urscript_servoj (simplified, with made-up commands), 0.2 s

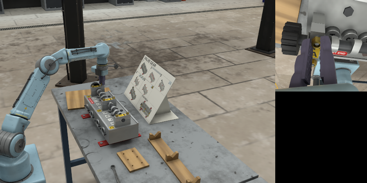R joints -44 44 -40 58 -7 105 134, 610 267 186, -1 0 -100, 39 -92 0, 12. Torso joints 439. Base. Camera 83 -1295 922, 39 81 -43, 90 -43 1
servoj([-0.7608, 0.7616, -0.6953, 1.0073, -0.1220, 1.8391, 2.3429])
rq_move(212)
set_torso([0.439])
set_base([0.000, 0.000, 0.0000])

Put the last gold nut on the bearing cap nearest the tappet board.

servoj([-0.7710, 0.7595, -0.7144, 1.0165, -0.1142, 1.8323, 2.3921])
rq_move(255)
set_base([0.000, 0.000, -0.0002])
